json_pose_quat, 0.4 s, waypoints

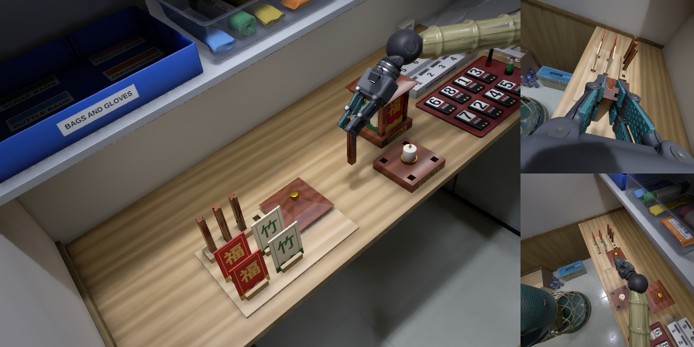R 728 26 1173, 3 81 -58, 100 -3 1, 17. Camera 133 641 1901, 62 -34 -71, -61 -77 -17
{"arm": {"position": [0.728, 0.026, 1.173], "rotation": [0.316, -0.636, -0.622, -0.330], "gripper": 0.017}}

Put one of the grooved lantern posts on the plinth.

{"arm": {"position": [0.668, -0.116, 1.180], "rotation": [0.318, -0.635, -0.624, -0.326], "gripper": 0.000}}
